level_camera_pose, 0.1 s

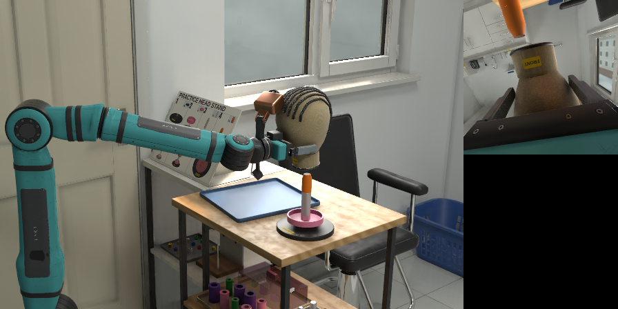R 199 543 1852, 82 5 56, -56 -1 83, 106. Camera 817, 0 30 95, 100 0 0
R550636713582505556444499583106

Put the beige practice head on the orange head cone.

R551637709582506557443499582097
